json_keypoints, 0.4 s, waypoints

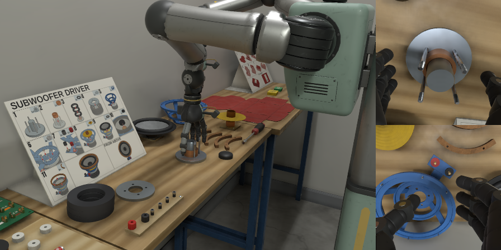R 588 -273 1022, -1 0 -100, -6 100 0, 48, tips 0 -34 145, 23 32 147, 0 32 147, -23 32 147. L 461 3 904, -2 2 -100, -9 100 2, 116, tips 0 68 145, 23 -66 147, 0 -66 147, -23 -66 147. Base. Camera -92 1073 1380, 44 -84 -32, -88 -48 3
{"right": {"points": [588.9, -273.7, 1142.0, 590.1, -307.5, 1021.9, 586.1, -239.5, 1022.0], "thumb": [0.0, -34.0, 145.1], "index": [23.0, 31.8, 147.0], "middle": [0.0, 31.8, 147.0], "ring": [-23.0, 31.8, 147.0]}, "left": {"points": [463.7, 1.0, 1023.7, 454.5, 71.0, 905.2, 467.0, -64.6, 902.4], "thumb": [0.0, 68.3, 145.2], "index": [23.0, -66.1, 146.8], "middle": [0.0, -65.7, 146.9], "ring": [-23.0, -66.1, 146.8]}, "base": [0.0, 0.0, 0.000]}

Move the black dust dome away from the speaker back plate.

{"right": {"points": [588.9, -273.4, 1142.2, 590.1, -307.2, 1022.2, 586.1, -239.5, 1022.2], "thumb": [0.0, -34.4, 145.0], "index": [23.0, 31.3, 146.4], "middle": [0.0, 31.3, 146.4], "ring": [-23.0, 31.3, 146.4]}, "left": {"points": [463.0, 0.9, 1072.1, 454.9, 57.8, 953.3, 465.0, -51.3, 950.9], "thumb": [0.0, 56.6, 145.4], "index": [23.0, -49.1, 146.8], "middle": [0.0, -48.7, 146.9], "ring": [-23.0, -49.1, 146.8]}, "base": [-0.1, -0.2, 0.000]}
